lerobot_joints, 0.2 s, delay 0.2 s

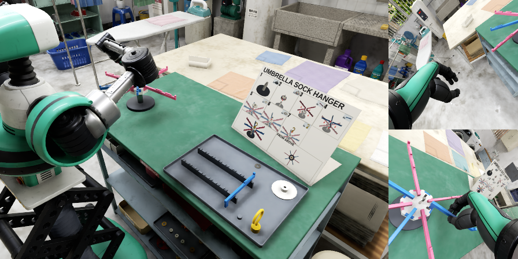R joints 113 -3 -98 77 76 -106 114, 500 74 1010, -6 -6 -100, 77 -64 -1, 3, tips 15 38 124, 23 56 125, 6 55 126, -10 43 56, -22 42 51. L joints 125 101 -82 95 92 -87 -6, 396 561 1132, 1 0 -100, -100 0 -1, 18, tips 15 -30 125, 24 -63 125, 6 -63 125, -10 -40 66, -21 -39 60. Torso joints 233. Base. Camera -176 -811 1578, 61 50 -61, 63 -77 0
{"right_j1.pos": 113.3, "right_j2.pos": -3.2, "right_j3.pos": -97.5, "right_j4.pos": 77.4, "right_j5.pos": 76.1, "right_j6.pos": -106.1, "right_j7.pos": 113.8, "right_grip.pos": 3, "right_thumb_x.pos": 14.9, "right_thumb_y.pos": 37.6, "right_thumb_z.pos": 124.2, "right_index_x.pos": 23.4, "right_index_y.pos": 55.8, "right_index_z.pos": 125.1, "right_middle_x.pos": 6.2, "right_middle_y.pos": 55.5, "right_middle_z.pos": 125.5, "right_ring_x.pos": -10.1, "right_ring_y.pos": 43.1, "right_ring_z.pos": 55.9, "right_little_x.pos": -22.1, "right_little_y.pos": 42.0, "right_little_z.pos": 50.8, "left_j1.pos": 124.7, "left_j2.pos": 100.9, "left_j3.pos": -82.2, "left_j4.pos": 95.2, "left_j5.pos": 91.5, "left_j6.pos": -87.3, "left_j7.pos": -5.7, "left_grip.pos": 19, "left_thumb_x.pos": 15.2, "left_thumb_y.pos": -30.4, "left_thumb_z.pos": 124.5, "left_index_x.pos": 24.0, "left_index_y.pos": -63.2, "left_index_z.pos": 125.2, "left_middle_x.pos": 5.9, "left_middle_y.pos": -63.3, "left_middle_z.pos": 125.5, "left_ring_x.pos": -9.8, "left_ring_y.pos": -40.1, "left_ring_z.pos": 65.8, "left_little_x.pos": -21.1, "left_little_y.pos": -38.8, "left_little_z.pos": 59.5, "t1.pos": 233.2, "forward.pos": 0.0, "left.pos": 0.0, "turn_left.pos": 0.0}

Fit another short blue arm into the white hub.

{"right_j1.pos": 112.5, "right_j2.pos": -3.3, "right_j3.pos": -98.1, "right_j4.pos": 77.3, "right_j5.pos": 75.5, "right_j6.pos": -105.5, "right_j7.pos": 113.9, "right_grip.pos": 0, "right_thumb_x.pos": 14.9, "right_thumb_y.pos": 52.6, "right_thumb_z.pos": 118.2, "right_index_x.pos": 21.9, "right_index_y.pos": 48.1, "right_index_z.pos": 122.2, "right_middle_x.pos": 5.6, "right_middle_y.pos": 47.2, "right_middle_z.pos": 121.7, "right_ring_x.pos": -10.2, "right_ring_y.pos": 43.4, "right_ring_z.pos": 55.8, "right_little_x.pos": -21.7, "right_little_y.pos": 42.0, "right_little_z.pos": 50.7, "left_j1.pos": 124.7, "left_j2.pos": 100.9, "left_j3.pos": -82.2, "left_j4.pos": 95.2, "left_j5.pos": 91.5, "left_j6.pos": -87.3, "left_j7.pos": -5.7, "left_grip.pos": 18, "left_thumb_x.pos": 15.3, "left_thumb_y.pos": -30.3, "left_thumb_z.pos": 124.5, "left_index_x.pos": 24.0, "left_index_y.pos": -63.2, "left_index_z.pos": 125.2, "left_middle_x.pos": 5.9, "left_middle_y.pos": -63.3, "left_middle_z.pos": 125.4, "left_ring_x.pos": -9.9, "left_ring_y.pos": -40.0, "left_ring_z.pos": 65.8, "left_little_x.pos": -21.3, "left_little_y.pos": -39.3, "left_little_z.pos": 59.1, "t1.pos": 233.2, "forward.pos": 0.0, "left.pos": 0.1, "turn_left.pos": 0.0}
